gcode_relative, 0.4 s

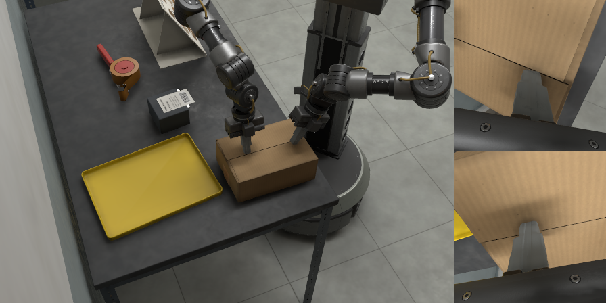R 569 -53 119, 15 15 -98, -73 68 0, 0. L 469 66 119, 31 -29 -91, -66 62 -42, 0. Base. Camera 1545 411 1397, -56 -31 -77, -46 89 -2

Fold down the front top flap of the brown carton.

T1 G91 G1 X-10.7 Y-11.4 Z53.9
T2 G91 G1 X5.7 Y5.8 Z38.8
